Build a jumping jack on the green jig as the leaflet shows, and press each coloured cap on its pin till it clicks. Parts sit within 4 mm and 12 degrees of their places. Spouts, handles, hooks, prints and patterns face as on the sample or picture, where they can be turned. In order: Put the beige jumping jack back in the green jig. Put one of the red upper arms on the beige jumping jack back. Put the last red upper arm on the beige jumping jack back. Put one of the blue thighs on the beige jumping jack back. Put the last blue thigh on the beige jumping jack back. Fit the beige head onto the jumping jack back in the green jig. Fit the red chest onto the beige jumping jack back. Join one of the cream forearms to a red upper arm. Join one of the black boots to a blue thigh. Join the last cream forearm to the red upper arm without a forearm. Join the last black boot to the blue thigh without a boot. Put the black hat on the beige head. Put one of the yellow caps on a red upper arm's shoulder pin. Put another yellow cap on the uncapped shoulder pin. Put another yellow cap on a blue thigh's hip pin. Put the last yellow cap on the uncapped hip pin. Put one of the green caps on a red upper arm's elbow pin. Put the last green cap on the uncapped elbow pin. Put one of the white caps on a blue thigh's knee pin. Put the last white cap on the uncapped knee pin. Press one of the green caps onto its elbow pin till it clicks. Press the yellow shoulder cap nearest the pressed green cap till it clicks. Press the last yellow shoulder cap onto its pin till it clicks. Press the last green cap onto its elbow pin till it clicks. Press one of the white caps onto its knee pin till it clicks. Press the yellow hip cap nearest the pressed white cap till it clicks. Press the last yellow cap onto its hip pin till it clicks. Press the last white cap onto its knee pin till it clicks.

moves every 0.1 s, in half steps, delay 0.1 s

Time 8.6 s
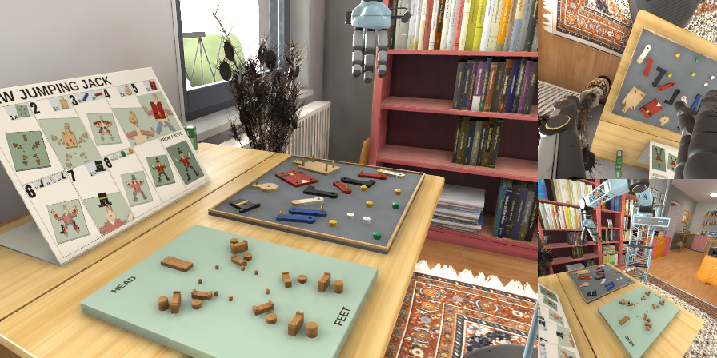C521 R568534549500600500483500401153t500407676i530622659m500590678r470622659e545436439

hold
hold
R487500498500472500500
R475500497500442500500e501492491
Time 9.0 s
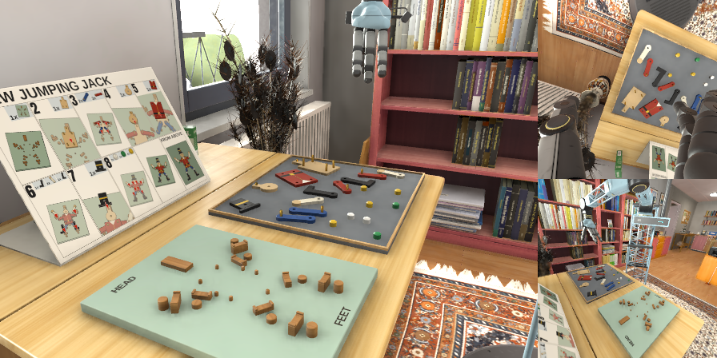C521 R568534549500600500484500401153t500407676i530622659m500590678r470622659e545436439

R466498496500422500500e502492484
R463500496500418500500e502492484
R462498495502416501500e503484485
R462498495502416501500e503484485
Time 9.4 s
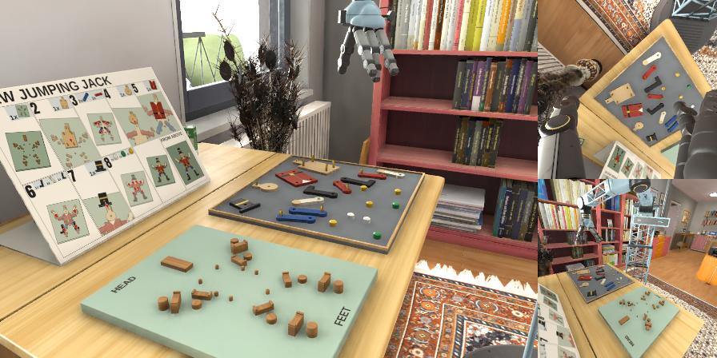C521 R561534548500600500538500407153t500407676i530622659m500590678r470622659e545436438

R462498495500416500500e502488487
R463498496501416498500e503486490
R463498496500416500500e503484490
R463500496502416501500e503484492
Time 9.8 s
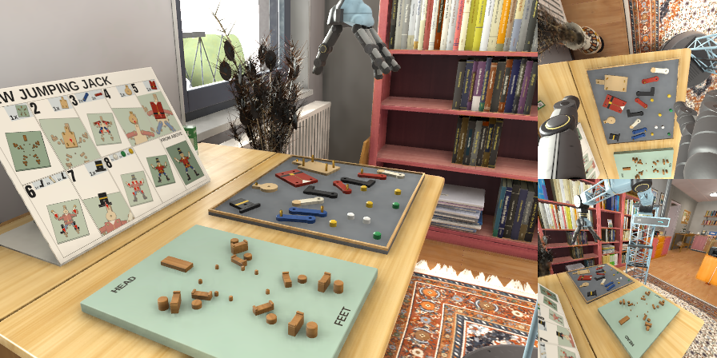C521 R553533547500600500584500445153t500407676i530622659m500590678r470622659e546435436

R462500495502416501500e503488490
R462498495500416500500e502488494
R462498495500416500500e502486497
R463498496500416500500e502484497
